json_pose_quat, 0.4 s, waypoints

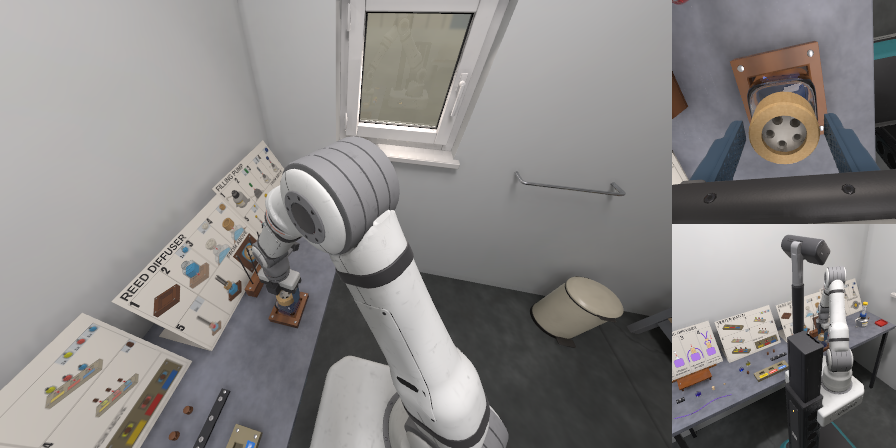R 298 408 106, 0 0 -100, -11 -99 0, 68. Base. Camera 3 170 766, 68 17 -71, 24 -97 0
{"arm": {"position": [0.298, 0.408, 0.106], "rotation": [0.002, 0.998, -0.056, 0.000], "gripper": 0.068}, "base": [0.000, 0.000, 0.000]}

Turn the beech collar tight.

{"arm": {"position": [0.298, 0.407, 0.105], "rotation": [0.002, 0.939, 0.344, 0.000]}}
